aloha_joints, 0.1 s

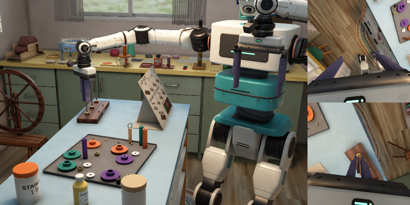R joints 63 89 -72 59 -86 82 -20, 322 -716 864, 0 0 -100, -18 -98 0, 16. L joints 122 39 -96 102 -62 99 -116, 410 161 1101, 0 0 -100, 0 -100 0, 128. Torso joints 348. Base. Camera 1489 536 1419, -77 -55 -32, -59 81 1
[2.135, 0.677, -1.677, 1.785, -1.088, 1.720, -2.019, 1.00, 1.092, 1.547, -1.258, 1.029, -1.492, 1.429, -0.350, 0.12, 0.348, 0.000, 0.000, 0.000]

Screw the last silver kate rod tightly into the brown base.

[2.135, 0.677, -1.677, 1.785, -1.088, 1.720, -2.019, 1.00, 1.075, 1.548, -1.241, 1.032, -1.496, 1.429, -0.818, 0.12, 0.348, 0.000, 0.000, 0.000]
